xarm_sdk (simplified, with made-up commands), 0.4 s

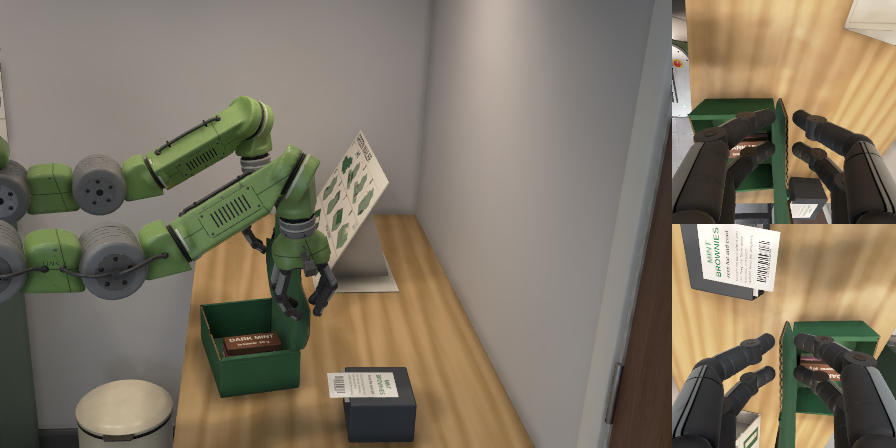R 661 -39 185, 12 12 -99, -99 -10 -13, 17, tips 19 -16 147, 18 18 146, -18 17 146, -18 -17 146. L 621 239 186, 15 -8 -98, 98 17 14, 15, tips 18 15 147, 18 -16 147, -18 -16 147, -18 17 147. Base. Camera 481 -1338 861, 16 91 -37, 99 -16 4
right.set_servo_cartesian([660.9, -38.6, 185.4, -172.3, 6.0, -83.2])
right.set_gripper_position(117)
right.move_thumb(18.5, -15.8, 146.6)
right.move_index(18.4, 17.5, 146.3)
right.move_middle(-18.4, 17.2, 146.2)
right.move_ring(-18.4, -17.2, 146.3)
left.set_servo_cartesian([620.8, 238.8, 186.1, 172.0, 6.1, 98.8])
left.set_gripper_position(103)
left.move_thumb(18.2, 15.3, 146.7)
left.move_index(18.4, -16.0, 146.5)
left.move_middle(-18.4, -16.3, 146.7)
left.move_ring(-18.4, 16.6, 146.7)
base.move(0.0, 0.0, 0.0)

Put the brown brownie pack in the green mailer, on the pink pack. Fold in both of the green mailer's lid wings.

right.set_servo_cartesian([661.5, -35.7, 181.2, -172.1, 6.1, -83.2])
right.set_gripper_position(24)
right.move_thumb(18.5, -7.6, 146.6)
right.move_index(18.4, 11.1, 146.3)
right.move_middle(-18.4, 10.8, 146.2)
right.move_ring(-18.4, -10.8, 146.3)
left.set_servo_cartesian([621.0, 236.0, 181.1, 172.1, 6.1, 98.8])
left.set_gripper_position(1)
left.move_thumb(18.1, 7.1, 146.7)
left.move_index(18.4, -8.1, 146.5)
left.move_middle(-18.4, -8.4, 146.7)
left.move_ring(-18.4, 8.6, 146.8)
base.move(-0.2, 0.0, 0.0)
